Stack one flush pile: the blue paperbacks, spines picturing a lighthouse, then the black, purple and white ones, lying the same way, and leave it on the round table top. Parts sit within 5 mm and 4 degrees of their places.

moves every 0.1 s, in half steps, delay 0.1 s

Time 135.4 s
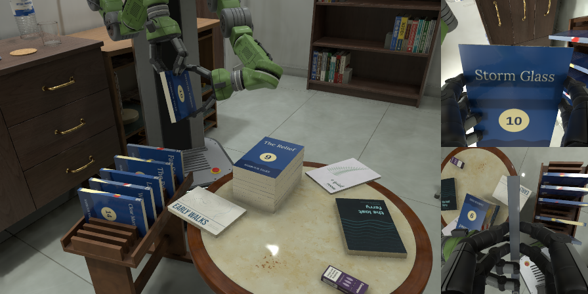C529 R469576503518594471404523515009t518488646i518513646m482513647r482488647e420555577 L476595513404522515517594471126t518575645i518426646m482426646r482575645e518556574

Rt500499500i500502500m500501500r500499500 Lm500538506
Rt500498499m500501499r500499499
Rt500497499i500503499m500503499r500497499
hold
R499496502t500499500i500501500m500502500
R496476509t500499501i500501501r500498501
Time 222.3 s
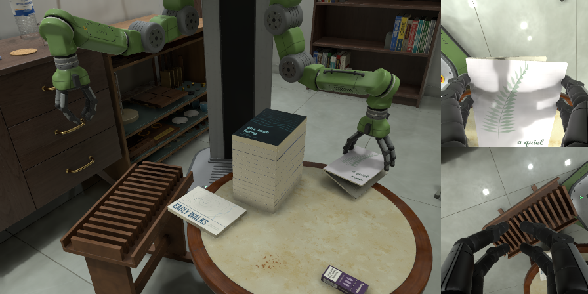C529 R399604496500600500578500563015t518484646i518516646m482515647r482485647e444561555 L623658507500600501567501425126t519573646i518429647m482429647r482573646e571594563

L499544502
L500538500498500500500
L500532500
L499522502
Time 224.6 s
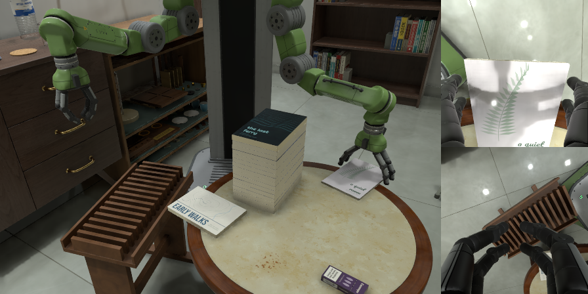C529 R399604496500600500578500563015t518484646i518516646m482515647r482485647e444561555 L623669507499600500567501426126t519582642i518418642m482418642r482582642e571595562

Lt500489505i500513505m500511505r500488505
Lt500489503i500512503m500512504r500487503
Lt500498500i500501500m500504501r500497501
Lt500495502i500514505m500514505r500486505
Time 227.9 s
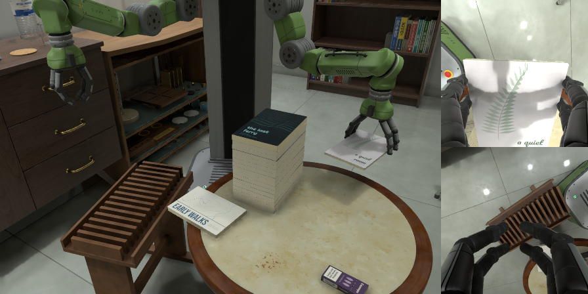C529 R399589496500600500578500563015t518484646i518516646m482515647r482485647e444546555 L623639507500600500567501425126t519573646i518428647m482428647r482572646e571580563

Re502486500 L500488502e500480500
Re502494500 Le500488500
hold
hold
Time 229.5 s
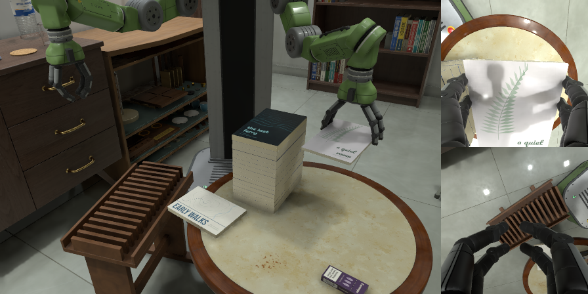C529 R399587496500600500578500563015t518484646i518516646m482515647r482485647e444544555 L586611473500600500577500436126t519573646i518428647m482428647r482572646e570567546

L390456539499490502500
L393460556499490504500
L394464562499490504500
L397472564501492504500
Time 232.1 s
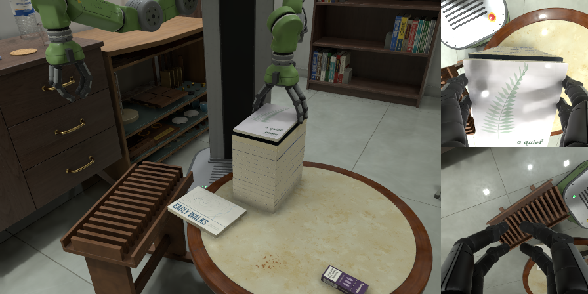C529 R399587496500600500578500563015t518484646i518516646m482515647r482485647e444545555 L547609499499600498584500446126t519572646i518428647m482428647r482572646e566563573

hold
L500502500
L500504498t500480505i500531506m500528506r500470506
L500504500t500493502i500510503m500509503r500490503
Lt500501500i500499500m500499500r500501500
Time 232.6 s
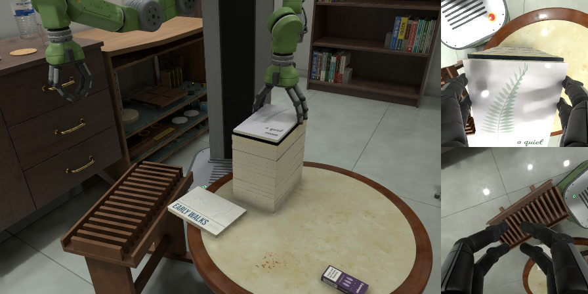C529 R399587496500600500578500563015t518484646i518516646m482515647r482485647e444545555 L546609499499600498584500446126t519573646i518428647m482428647r482572646e566563573

Lt500501500i500499500m500499500r500501500
Lt500502500i500499500m500499500r500502500
Lt500502500i500499500m500499500r500502500
Lt500506498i500495498m500495498r500505498
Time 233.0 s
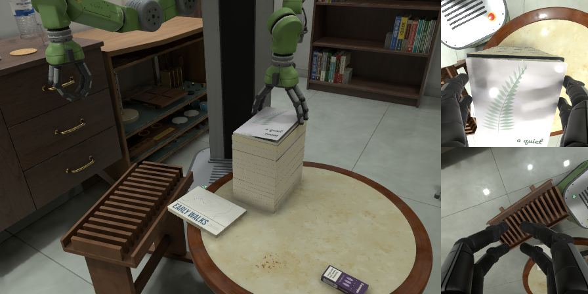C529 R399587496500600500578500563015t518484646i518516646m482515647r482485647e444545555 L546610499499600498584500446126t519575646i518425646m482425646r482575646e566563573

Lt500507496i500493496m500493496r500506496
hold
hold
Lr500502499
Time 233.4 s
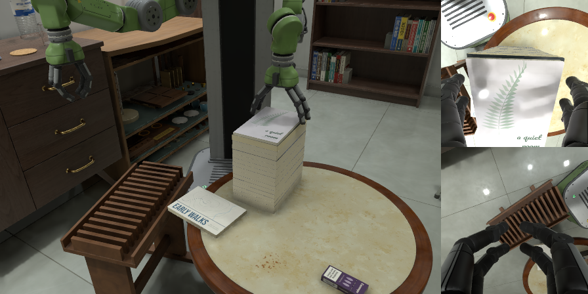C529 R399587496500600500578500563015t518484646i518516646m482515647r482485647e444545555 L546610499499600498584500446126t519582642i518420643m482420643r482580643e566563573

hold
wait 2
L502496501
L502478501
L498462499i500499499m500499499r500501499
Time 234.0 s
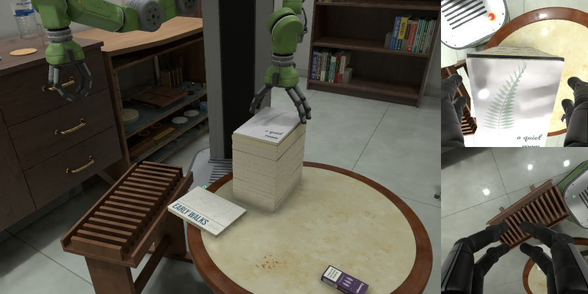C529 R399587496500600500578500563015t518484646i518516646m482515647r482485647e444545555 L546609499499600498584500446126t519583642i518418642m482418642r482582642e566563573

L479460491500498500500
L456466482502492500500
L430476468502478500500
L411484459500462500500
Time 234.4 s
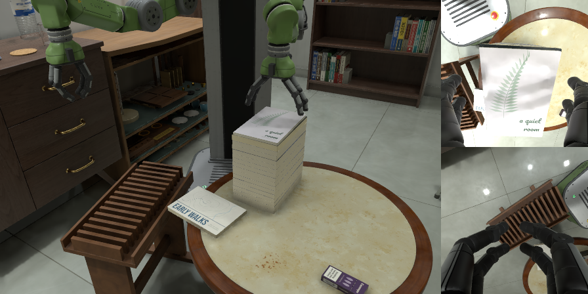C529 R399586496500600500578500563015t518484646i518516646m482515647r482485647e444545555 L540601496499600499587500450126t519583642i518417641m482417641r482583641e563558565

L404492456500454500500
L405496458500450500500
L407496460500448500500
L411496459500446500500
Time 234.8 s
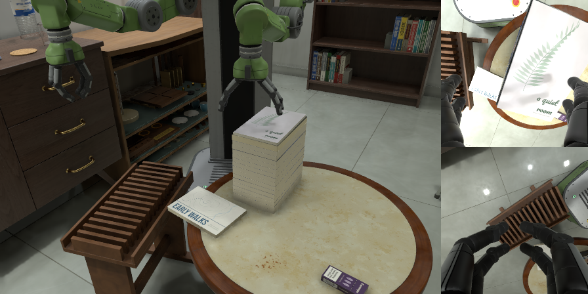C529 R399587496500600500578500563015t518484646i518516646m482515647r482485647e444545555 L519600486501600500599499483126t519583642i518417641m482417641r482583641e554552550

L413500458498444500500
L413502460498446500500e444482442
L413510460499446502500
L416522462499446502500
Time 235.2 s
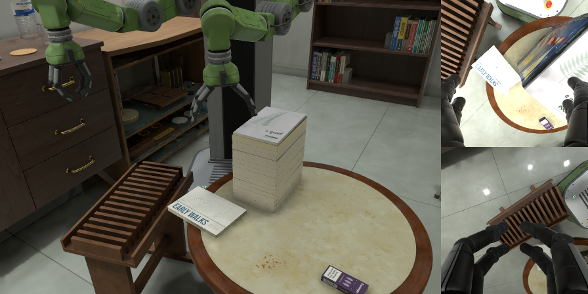C529 R399587496500600500578500563015t518484646i518516646m482515647r482485647e444545555 L502600478503600501598497519126t519583642i518417641m482417641r482583641e544548540

L425542466498446500500
L436564469498448500500
L455586477498452500500
L474596486498456500500
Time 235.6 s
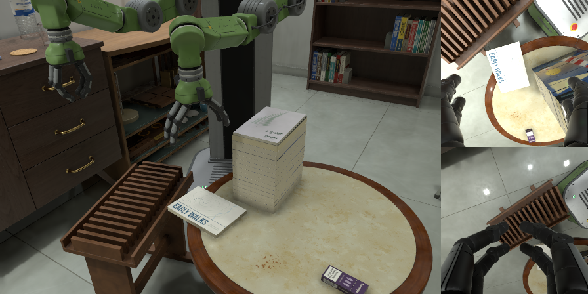C529 R399587496500600500578500563015t518484646i518516646m482515647r482485647e444545555 L485609470504600503583495556126t519583642i518417641m482417641r482583641e531544529

L488588495497468503500
L498570499497482503500
L504540501
L504514501
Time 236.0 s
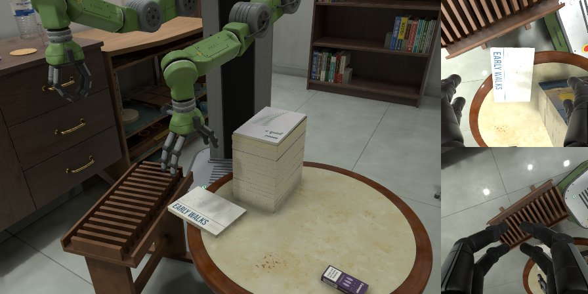C529 R399587496500600500578500563015t518484646i518516646m482515647r482485647e444545555 L481629468504600504566495575126t519583642i518417641m482417641r482583641e527547524

hold
hold
L502500501
R502506501e500504498 L502508501e500514500
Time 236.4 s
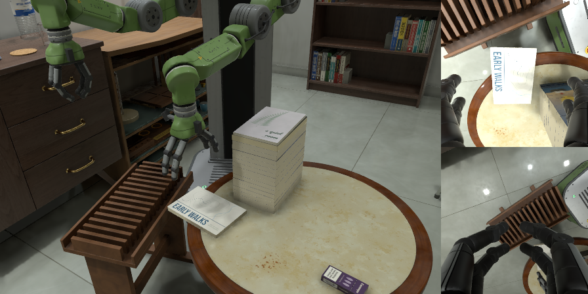C529 R399587496500600500578500563015t518484646i518516646m482515647r482485647e444545555 L481630468503600503566496575126t519583642i518417641m482417641r482583641e527547524

R502520501e500518498 L502520501e500526500
R502534501e500534498 L502532501e500536498
R502542500e500544498 L502544501e500542498
R502552501e500550498 L502554501e497546497
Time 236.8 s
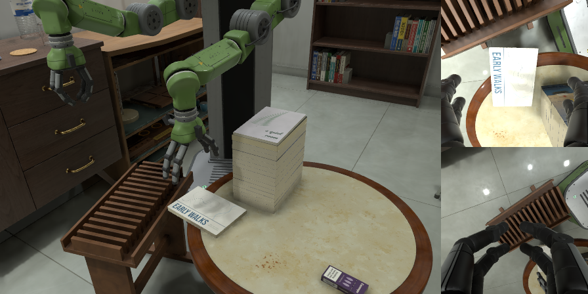C529 R399591496500600500578500563015t518484646i518516646m482515647r482485647e444549555 L481634468503600503566496575126t519583642i518417641m482417641r482583641e527552524

R502550501e500550498 L500550500e497544497
R500544502e500546498 L500544500e500544498
R500540502e500544498 L500540500e500544498
R502544501e500546498 L502544501e500544498
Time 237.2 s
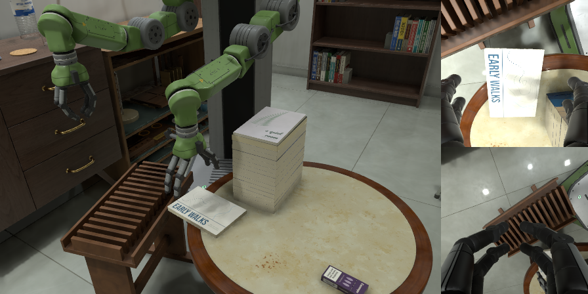C529 R399603496501600500578500563015t518484646i518516646m482515647r482485647e444560555 L481646468503600503566496575126t519583642i518417641m482417641r482583641e527562524

R502544501e500546498 L502544501e500542498
R500538502e500542498 L500540502e500542500
R500534502e498538499 L500534502e500540500
R502526501e497534497 L500526502e500536500
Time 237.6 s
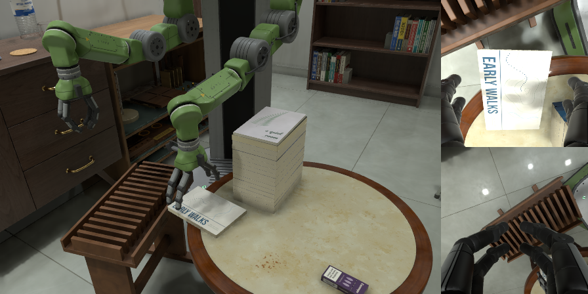C529 R399612496500600500578500563015t518484646i518516646m482515647r482485647e444569555 L481655468503600503566496575126t519583642i518417641m482417641r482583641e527572524

R502514501e499520496 L502514501e500524500
hold
hold
hold
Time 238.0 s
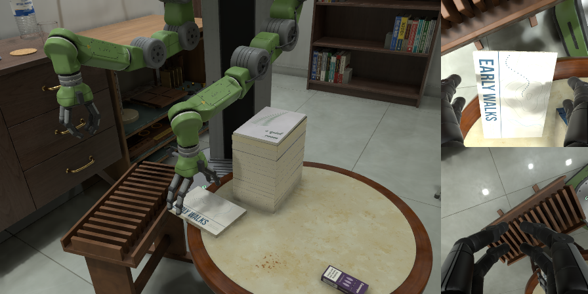C529 R399616496500600500578500563015t518484646i518516646m482515647r482485647e444574555 L481659468503600503566496575126t519583642i518417641m482417641r482583641e527578524

hold
L500502500
L502516501
L503528503499500502500
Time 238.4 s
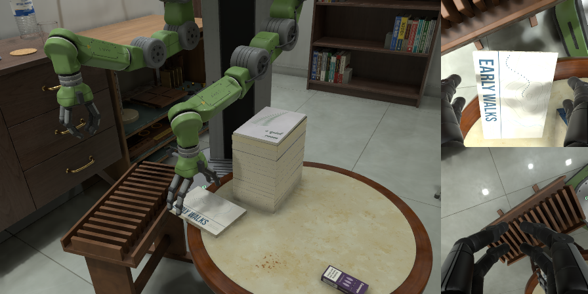C529 R399616496500600500578500563015t518484646i518516646m482515647r482485647e444574555 L481661468503600503566496575126t519583642i518417641m482417641r482583641e527578524

L503530505
L503526503
L502520501
L503512503
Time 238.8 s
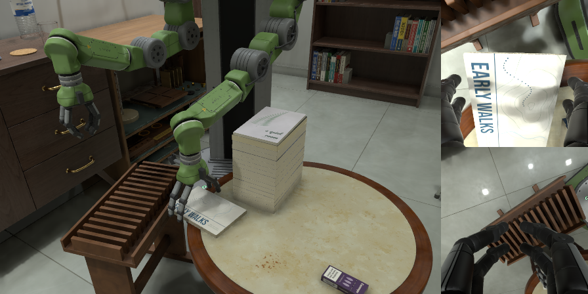C529 R399616496500600500578500563015t518484646i518516646m482515647r482485647e444574555 L481666469502600502566497575126t519583642i518417641m482417641r482583641e527579524

L500504502
hold
hold
Lt500497502i500501501m500502502r500498502
Lt500491505i500507504m500508505r500492505
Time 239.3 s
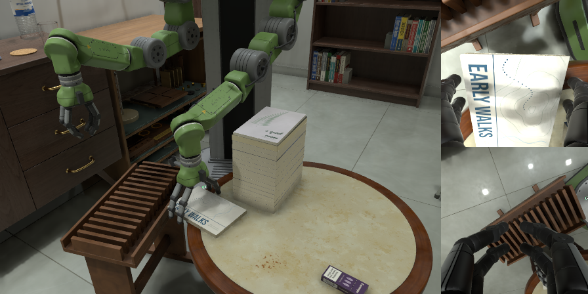C529 R399616496500600500578500563015t518484646i518516646m482515647r482485647e444574555 L481668469502600502566497575126t519582642i518417641m482417642r482583641e527579524

Lt500488504i500510505m500512505r500488505
Lt500490503i500511505m500514504r500487504
Lt499500500i500509503m500507502r500490502
L502498501i500505502m500506503r500489503
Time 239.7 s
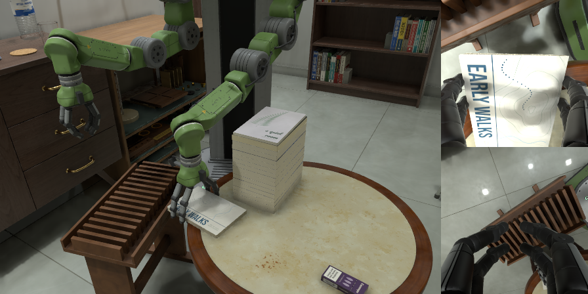C529 R399616496500600500578500563015t518484646i518516646m482515647r482485647e444574555 L481668469502600502566497575126t519574645i518424645m482425645r482574645e527579524

Lt500489504i500520506m500522507r500473507
Lt500477505i500535507m500539507r500457506
Lt500474505i500540506m500544506r500452505
L502496501
L502490501i500539506m500543506
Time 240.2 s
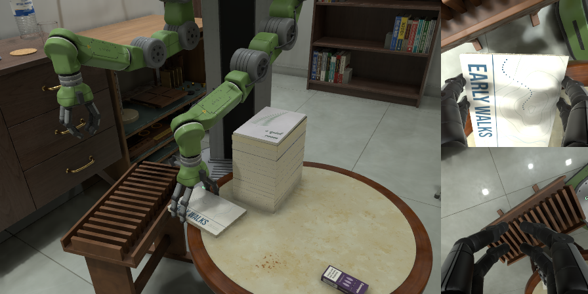C529 R399616496500600500578500563015t518484646i518516646m482515647r482485647e444574555 L481667469502600502566497575126t518573646i518427646m482427646r482573646e527579524

L500478502
L500468500
L500460502
L500452502
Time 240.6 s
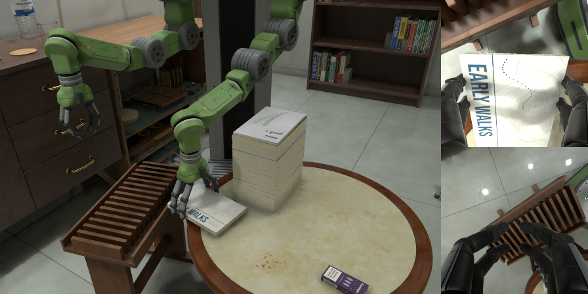C529 R399616496500600500578500563015t518484646i518516646m482515647r482485647e444574555 L481663469502600502566497575126t518573646i518427646m482427646r482573646e528579525

L500454502
L502462500
L502476500
hold
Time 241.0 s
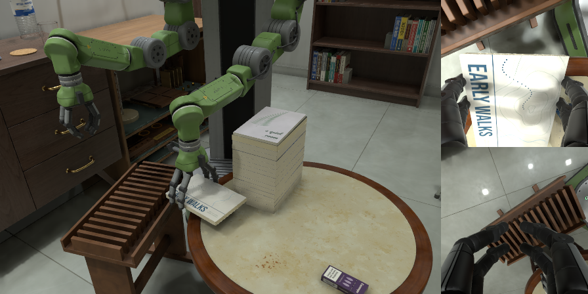C529 R399616496500600500578500563015t518484646i518516646m482515647r482485647e444574555 L481655469501600502566498575126t518573646i518427646m482427646r482573646e529578526

hold
R502496501
R502486501e500490498 L500488502e498488499
R502472501e500474498 L502472501e498472499
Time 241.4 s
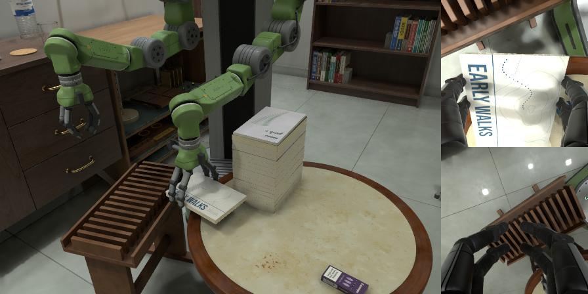C529 R399616496500600500578500563015t518484646i518516646m482515647r482485647e444574555 L481654469502600502566497575126t518573646i518427646m482427646r482573646e529577526

R500460502e500462498 L502458501e498460499
R500460502e500462498 L502458501e498460499
R502470501e500474498 L500470502e498472499
Re500490498 Le498488499
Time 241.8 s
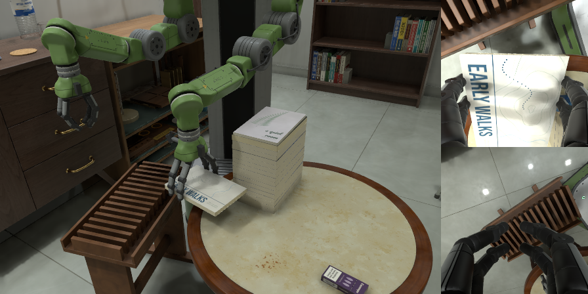C529 R399609496500600500578500563015t518484646i518516646m482515647r482485647e444567555 L481647469502600502566497575126t518573646i518427646m482427646r482573646e529570526

hold
hold
R500496502 Lt501475505i499538506m499543506r499452504
hold
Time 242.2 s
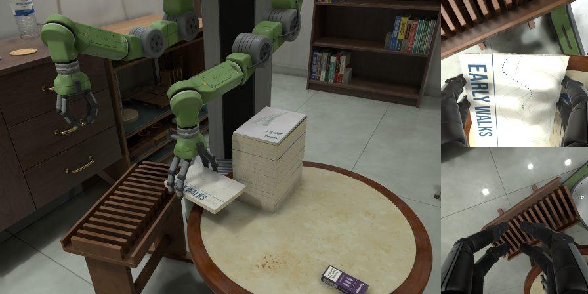C529 R399608496500600500578500563015t518484646i518516646m482515647r482485647e444565555 L481645469502600502566497575126t518573646i518427646m482427646r482573646e529569526

L498490500
L480472495
L461448492
L456420489
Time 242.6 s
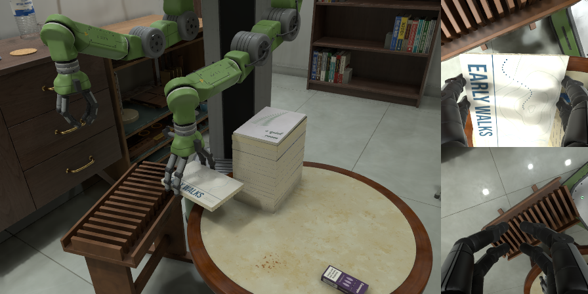C529 R399607496500600500578500563015t518484646i518516646m482515647r482485647e444565555 L478642468502600502566497575126t519573646i518427646m482427646r482573646e527567525

L462398489
L476384494
L491380498500494498500
L505382497500476498500e496452493
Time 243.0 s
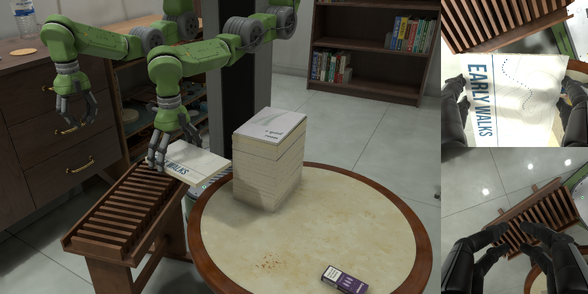C529 R399608496500600500578500563015t518484646i518516646m482515647r482485647e444565555 L471620466502600502566497575126t519573646i518427646m482427646r482573646e522556522

Re500502498 L517392494500460500500e504456493
L536410489502450500500
L556432484501446498500e524476488
Re500506498 L569462480501444498500e533494493
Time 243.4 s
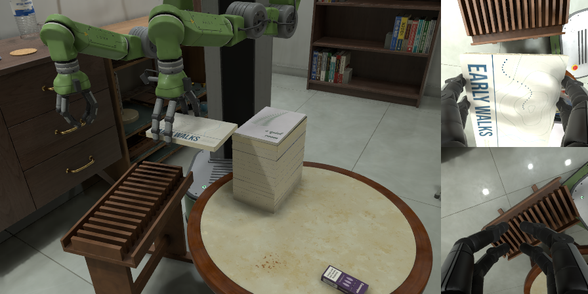C529 R399607496501600500578500563015t518484646i518516646m482515647r482485647e444565555 L476598464501600502540497592126t519573646i518427646m482427646r482573646e524545522

Re500506498 L578484482502444500500e541498498
L581494494500444500500i499537506m499542506r499452504e545510507
Re500504498 L582498504500444498500e546516517
L578498515501444498500
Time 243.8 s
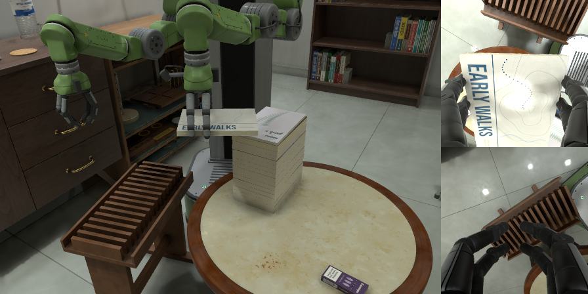C529 R399608496500600500578500563015t518484646i518516646m482515647r482485647e444566555 L492595461499600503498497600126t519573646i518427646m482427646r482573646e533546523

L578498521501444498500
L577500528501444498500e544516534
Re501490498 L577500534501444498500e542530537
L578500538501444498500e541530541
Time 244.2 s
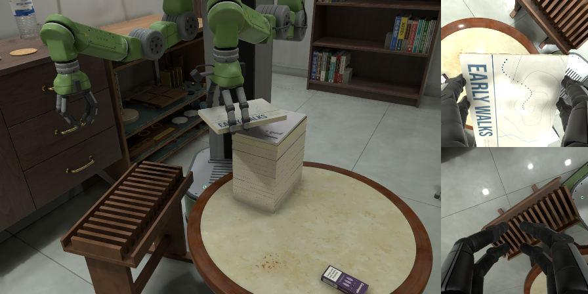C529 R399608496501600500578500563015t518484646i518516646m482515647r482485647e444567555 L509595466498600502456497590126t519573646i518427646m482427646r482573646e543549530

L579500542501446498500e542524545
L582506545501448498500e541534545
L581510543501452498500e536538544
L569520536504466499500e530534538
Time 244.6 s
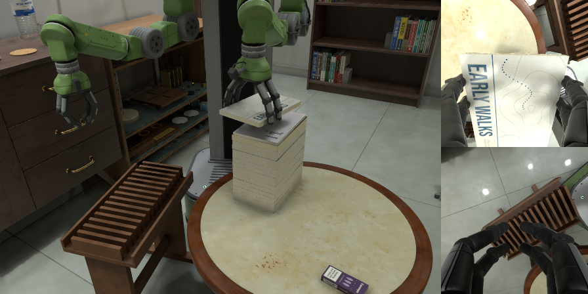C529 R399607496500600500578500563015t518484646i518516646m482515647r482485647e444566555 L525596475498600501424498565126t519573646i518427646m482427646r482573646e553557541

L550528526504482499500
L527520516501492498500
hold
hold
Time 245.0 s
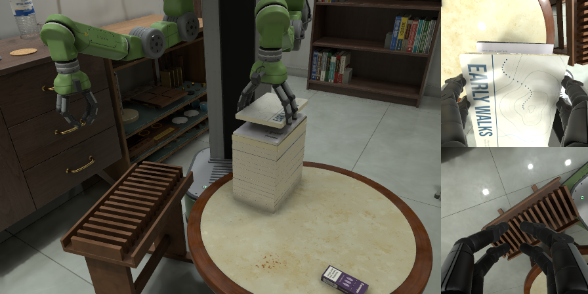C529 R399607496500600500578500563015t518484646i518516646m482515647r482485647e444566555 L534600480498600501416497555126t519573646i518427646m482427646r482573646e558563548

L500498502502500500500
L500498502502500500500
hold
hold
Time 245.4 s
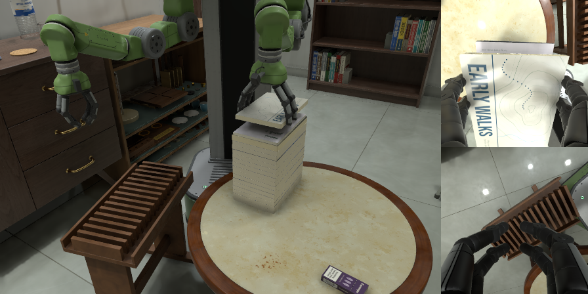C529 R399607496500600500578500563015t518484646i518516646m482515647r482485647e444566555 L534600480498600502416497555126t519573646i518427646m482427646r482573646e558563548

L500512498
L495524495t500474505i499536506m499542506r499451504
L495526495
L495520497500502500500
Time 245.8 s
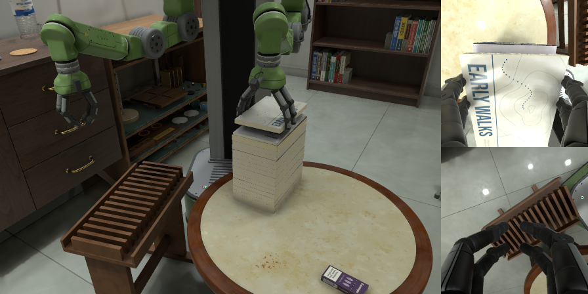C529 R399607496500600500578500563015t518484646i518516646m482515647r482485647e444566555 L533604479498600503416497555126t519573646i518427646m482427646r482572646e557565547

L498514499
L500508500
L500502500
hold
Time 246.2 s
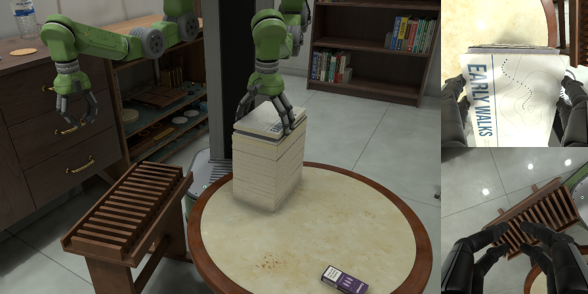C529 R399607496500600500578500563015t518484646i518516646m482515647r482485647e444566555 L533607478498600503417497555126t519573646i518427646m482427646r482572646e557567546

hold
L502498501
hold
L502500501
L502504501t500481505i499527506m499532507r499463506
Lt500494502i500509503m500511504r500488504
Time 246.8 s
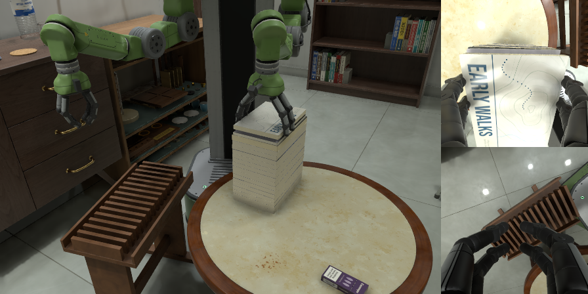C529 R399607496500600500578500563015t518484646i518516646m482515647r482485647e444566555 L533607478498600502417497555126t519573646i518427646m482427646r482573646e557568546

L502500501t500501500i500499500m500499500r500501500
Lt500501500i500499500m500499500r500501500
Lt500501500i500499500m500499499r500501500
Lt500502500i500498500m500499499r500501500
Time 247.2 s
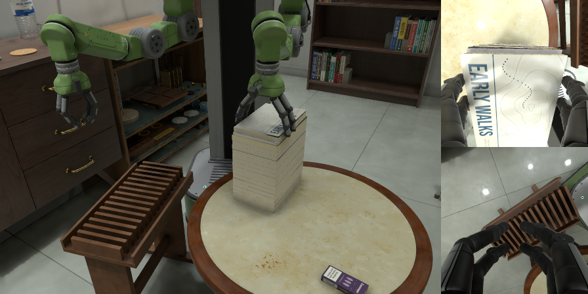C529 R399607496500600500578500563015t518484646i518516646m482515647r482485647e444566555 L533608478498600502417497555126t519575646i518424645m482424645r482575645e557568546

L500500502500500502500t500505498i500495498m500495498r500505498
Lt500508496i500492496m500491495r500508496
Lt500506496i500494496m500493496r500507496
Li500497498m500497498
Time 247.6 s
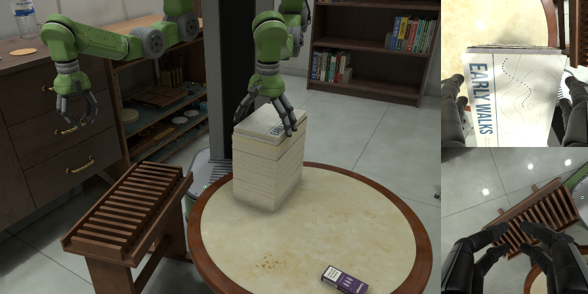C529 R399607496500600500578500563015t518484646i518516646m482515647r482485647e444566555 L533608478498600503417497555126t519582643i518419643m482418642r482581643e557568546

Lr500501499
hold
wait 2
L502494501
L502478501
